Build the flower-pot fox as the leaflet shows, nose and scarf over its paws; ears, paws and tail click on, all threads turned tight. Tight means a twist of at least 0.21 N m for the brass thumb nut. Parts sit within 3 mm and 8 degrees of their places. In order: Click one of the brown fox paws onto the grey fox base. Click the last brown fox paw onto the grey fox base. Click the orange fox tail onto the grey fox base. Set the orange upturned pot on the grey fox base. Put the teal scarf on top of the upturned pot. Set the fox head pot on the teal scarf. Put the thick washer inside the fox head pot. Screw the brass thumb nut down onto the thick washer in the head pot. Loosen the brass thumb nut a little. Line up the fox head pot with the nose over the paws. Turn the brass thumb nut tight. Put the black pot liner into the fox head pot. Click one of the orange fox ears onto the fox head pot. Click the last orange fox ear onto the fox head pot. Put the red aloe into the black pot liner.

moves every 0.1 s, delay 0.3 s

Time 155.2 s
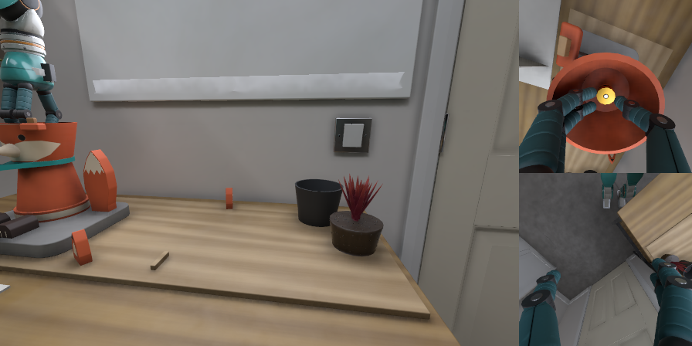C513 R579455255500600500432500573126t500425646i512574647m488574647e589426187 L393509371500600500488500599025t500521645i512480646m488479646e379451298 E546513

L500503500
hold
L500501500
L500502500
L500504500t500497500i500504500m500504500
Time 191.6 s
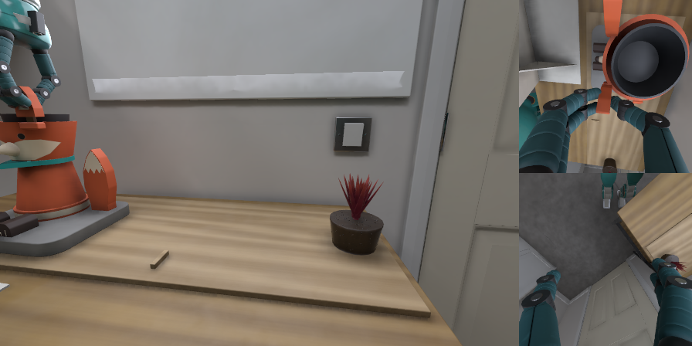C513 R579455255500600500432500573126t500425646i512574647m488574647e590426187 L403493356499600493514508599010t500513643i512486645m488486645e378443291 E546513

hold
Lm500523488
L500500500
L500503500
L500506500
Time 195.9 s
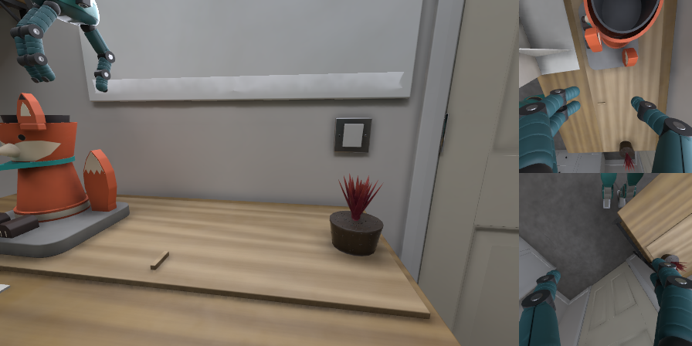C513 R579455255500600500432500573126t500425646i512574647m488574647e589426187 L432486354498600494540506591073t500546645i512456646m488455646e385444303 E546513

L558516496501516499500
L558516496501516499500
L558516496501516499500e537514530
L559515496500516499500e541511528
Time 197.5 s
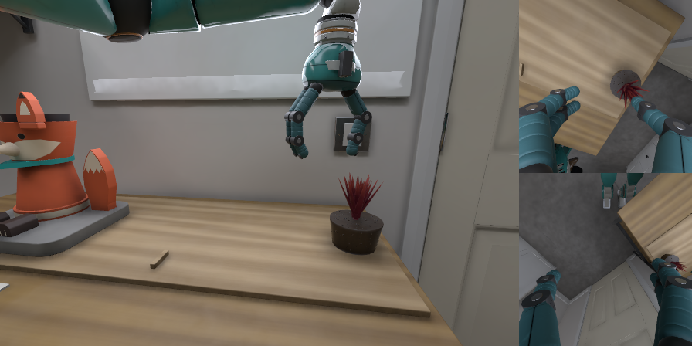C513 R579455255500600500432500573126t500425646i512574647m488574647e589426187 L532512345499600500599501516073t500546645i512456646m488455646e460465335 E546513

L507503499500502499500
L501500500
hold
hold
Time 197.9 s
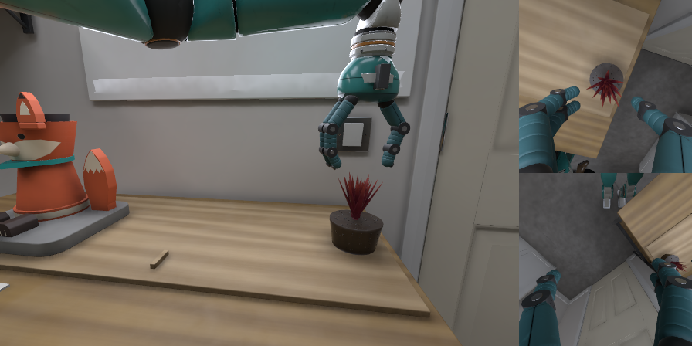C513 R579455255500600500432500573126t500425646i512574647m488574647e589426187 L541515345500600500600500507073t500546645i512456646m488455646e468467333 E546513

L500509500
L500518501t500495500i500505500m500505500
L500525501t500494500i500510500m500511500
L500527501i500505500m500505500
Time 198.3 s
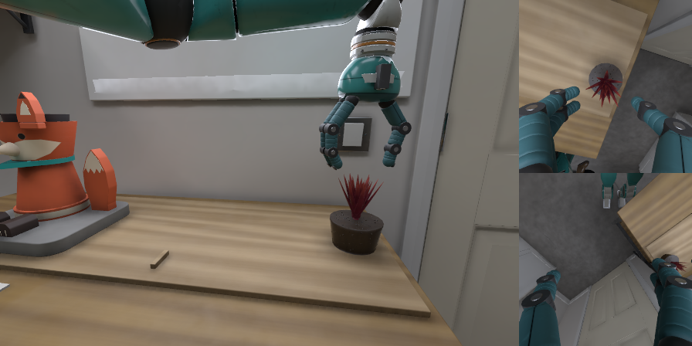C513 R579455255500600500432500573126t500425646i512574647m488574647e589426187 L541517345500600500600500507073t500546645i512456646m488455646e468468333 E546513

L500526500t500495500i500505500m500505500
L500522500t500495500i500504500m500503500
L500516500t500495500
L499510500t500497500
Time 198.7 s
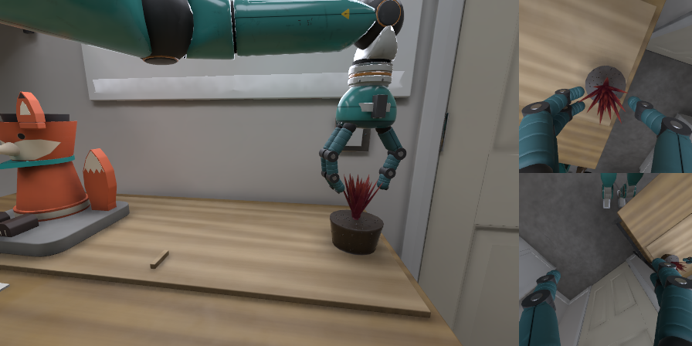C513 R579455255500600500432500573126t500425646i512574647m488574647e590426187 L541528345500600500600500507061t500540645i512462646m488462646e467473334 E546513

L500505500
Lt500496500i500503500m500503500
Lt500499500i500501500m500501500
Lt500497500i500504500m500504500
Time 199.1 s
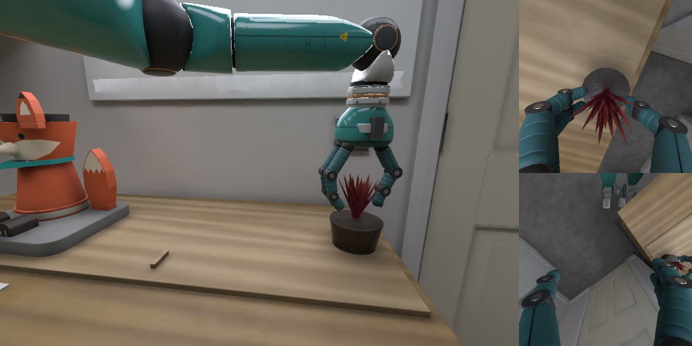C513 R579455255500600500432500573126t500425646i512574647m488574647e590426187 L541533345500600500600500507053t500536645i512466646m488465646e467476334 E546513

Lt500496500i500505500m500505500
hold
Lt500496500i500505500m500505500
Lt500496500i500505500m500505500
Lt500496500i500505500m500505500
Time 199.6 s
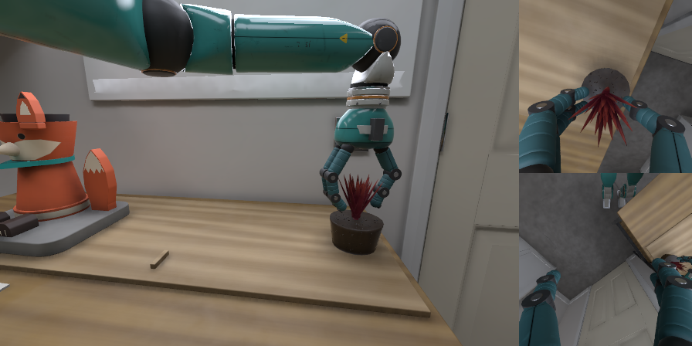C513 R579455255500600500432500573126t500425646i512574647m488574647e590426187 L541533345500600500600500507045t500532645i512470647m488469647e467476334 E546513

Lt500496500i500505500m500505500
Lt500496500i500505500m500505500
Lt500496500i500505500m500505500
Lt500496500i500505500m500505500
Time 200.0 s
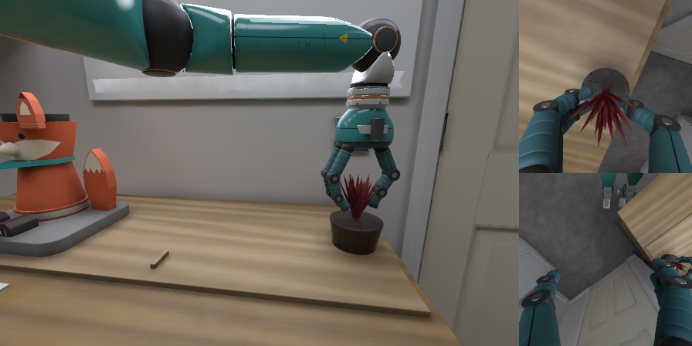C513 R579455255500600500432500573126t500425646i512574647m488574647e590426187 L541533345500600500600500507034t500527645i512476647m488475647e467476334 E546513

Lt500496500i500505500m500505500
Lt500496500i500505500m500505500
Lt500501500i500501500m500505500
Lt500498499i500502499m500502499
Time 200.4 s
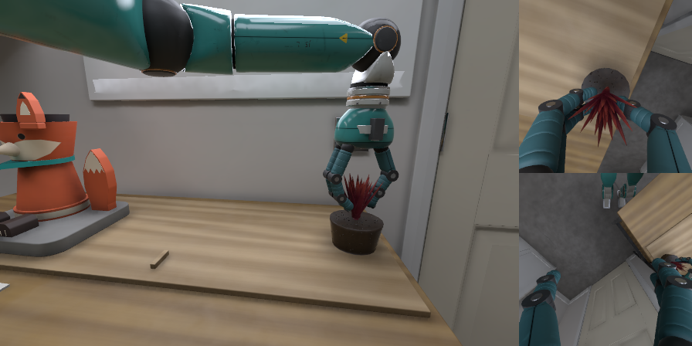C513 R579455255500600500432500573126t500425646i512574647m488574647e590426187 L541533345500600500600500507024t500523645i512481647m488481647e467476334 E546513

Lt500493498i500505498m500504498
Lt500489497i500507498m500506498
Lt500492497i500505498m500504498
Li500506498m500505498
Lt500493498m500506498
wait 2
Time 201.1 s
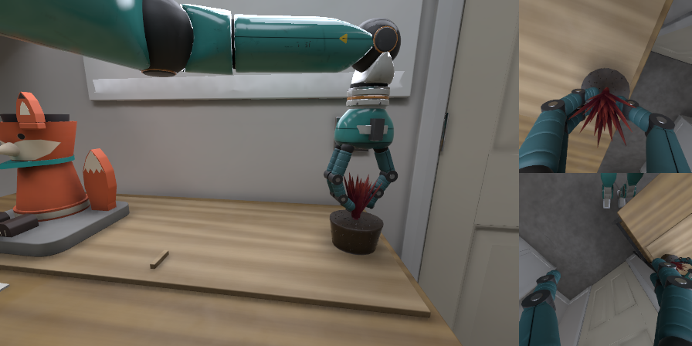C513 R579455255500600500432500573126t500425646i512574647m488574647e590426187 L541533345500600500600500507021t500521645i512483646m488482646e467476334 E546513

L495492501500497500500t500492497
L489485503500493500500
L476481508500485500500i500507498
L464480511500477500500t500491498m500507498
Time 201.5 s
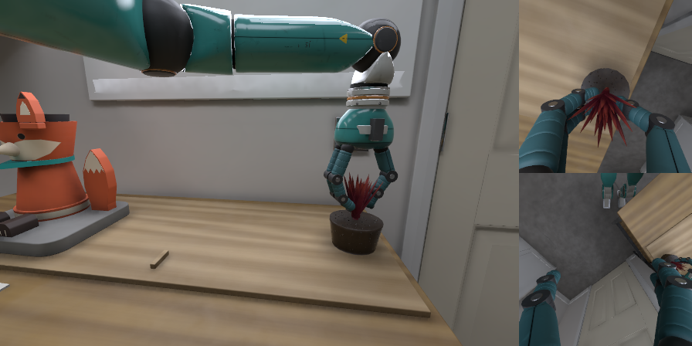C513 R579455255500600500432500573126t500425646i512574647m488574647e589426187 L540532345500600500600500509021t500521645i512483646m488483646e466475334 E546513

L454478514500472500500t500490497i500508497m500508497
L450477515500469501500
L447477515500468501500
L448476515500467500500
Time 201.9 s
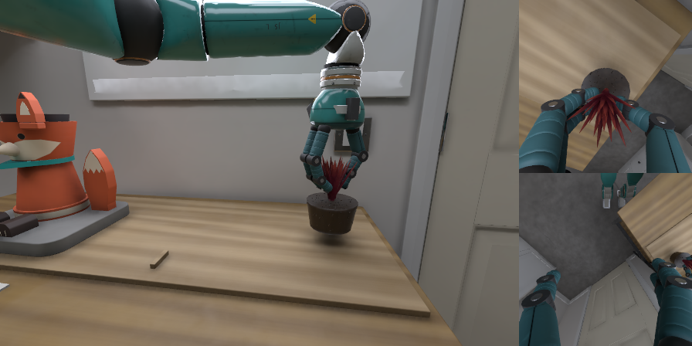C513 R579455255500600500432500573126t500425646i512574647m488574647e590426187 L526523350501600501592499539021t500520645i512483646m488483646e452470336 E546513

L448476515500467500500
L448476515499468501500e458481490
L447476516499468501500
L448476516500468500500
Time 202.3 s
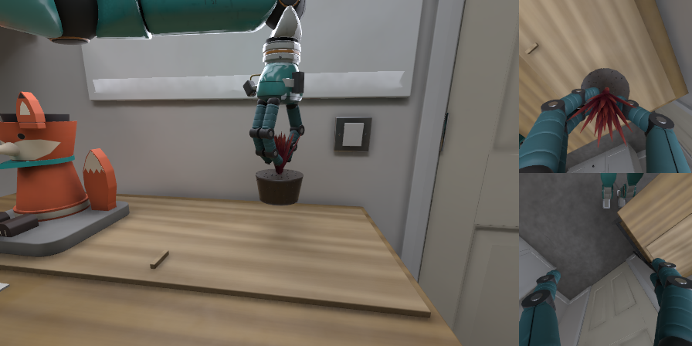C513 R579455255500600500432500573126t500425646i512574647m488574647e590426187 L506514356501600501567499574020t500520645i512483646m488483646e437465336 E546513

L448477515500468500500
L448476515500468501500
L448476516500467501500
L448476516500467501500
